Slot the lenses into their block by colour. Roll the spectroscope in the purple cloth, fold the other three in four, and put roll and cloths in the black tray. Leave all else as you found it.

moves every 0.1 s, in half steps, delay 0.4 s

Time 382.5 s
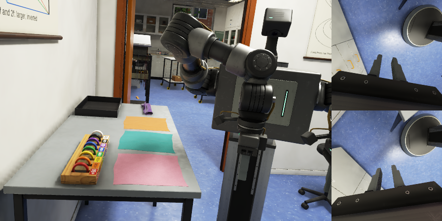C515 R556583415500600500533500595026e509494450 L607583397500600500532500595026e663488406

B500500416
B500500415
B500500415
B500500416
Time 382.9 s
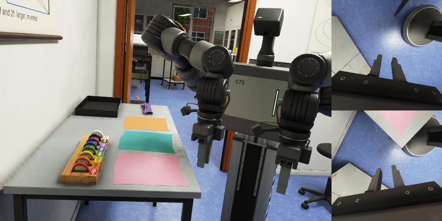C515 R531583430500600500554500584026e494494475 L576583401500600500553500585026e633488396

B500500416
B500500418
B500500419
B500500423
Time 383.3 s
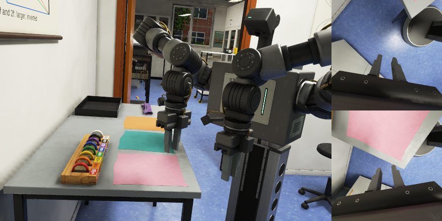C515 R509583452500600500574500568026e484494505 L545583412500600500573500568026e599488393

B500500426
B500500429
B500500431
B500500436
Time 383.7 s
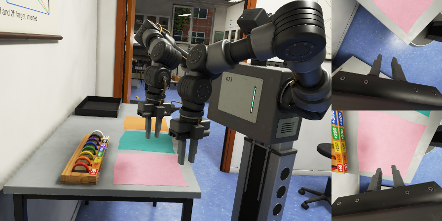C515 R493583478500600500588500547026e483494536 L519583431500600500588500548026e566488399

B500500440
B500500446
B500500451
R501500498 L501500498 B500500457
